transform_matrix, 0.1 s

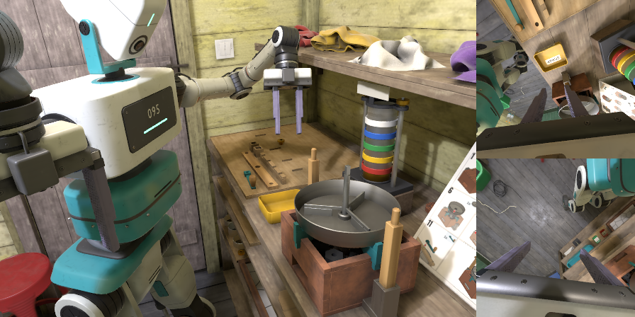R 240 -400 1137, 0 0 -100, 34 94 0, 128. L 397 257 1092, 9 -45 -89, 96 28 -4, 46. Base. Camera 557 -632 1403, -30 87 -40, 95 30 -7
right matrix: -0.940 0.340 -0.003 0.240 0.340 0.940 0.004 -0.400 0.004 0.003 -1.000 1.137; gripper: 0.128
left matrix: -0.265 0.960 0.093 0.397 0.850 0.278 -0.446 0.257 -0.454 -0.039 -0.890 1.092; gripper: 0.046
base: 0.000 0.000 0.000

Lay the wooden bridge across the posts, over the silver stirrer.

right matrix: -0.940 0.340 -0.002 0.240 0.340 0.940 0.002 -0.400 0.003 0.001 -1.000 1.137
left matrix: -0.319 0.943 0.096 0.368 0.857 0.330 -0.395 0.300 -0.404 -0.043 -0.914 1.073
